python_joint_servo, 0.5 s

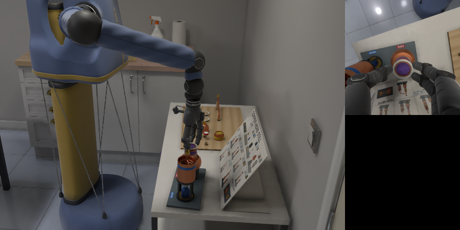R joints 112 56 -128 103 -69 7 50, 725 -468 179, -1 0 -100, 11 99 0, 47, tips 0 -36 176, 15 34 178, -15 34 178. Torso joints 783. Base. Camera 1086 -1845 994, -28 86 -43, 95 32 2
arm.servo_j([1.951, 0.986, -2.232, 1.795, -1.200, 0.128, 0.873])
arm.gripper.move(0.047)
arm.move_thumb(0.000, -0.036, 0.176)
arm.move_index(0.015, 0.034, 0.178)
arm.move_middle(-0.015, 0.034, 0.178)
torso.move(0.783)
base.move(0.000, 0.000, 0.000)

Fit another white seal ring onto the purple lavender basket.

arm.servo_j([1.939, 0.985, -2.231, 1.794, -1.191, 0.120, 0.874])
arm.gripper.move(0.052)
arm.move_thumb(0.000, -0.038, 0.176)
arm.move_index(0.015, 0.037, 0.178)
arm.move_middle(-0.015, 0.036, 0.178)
